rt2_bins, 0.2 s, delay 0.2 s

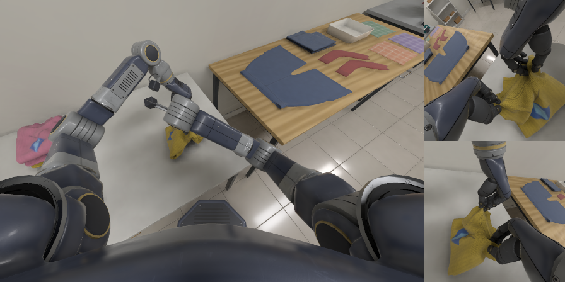R 416 97 944, -8 23 -97, 94 -31 -15, 2, tips 17 40 123, 20 58 125, 5 56 126, -13 51 122, -27 52 109. L 532 136 943, -8 22 -97, -11 97 23, 0, tips 17 -38 124, 21 -52 126, 3 -45 124, -12 -47 122, -28 -49 109. Base. Head 0 60. Camera 101 1 1413, 50 0 -87, 0 -100 0

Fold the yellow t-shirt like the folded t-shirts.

0 123 125 121 127 126 125 255 128 128 128 128 128 128 128 128 128 128 128 128 128 128 128 124 122 122 127 128 119 255 128 128 128 128 128 128 128 128 128 128 128 128 128 128 128 128 128 128 128 128
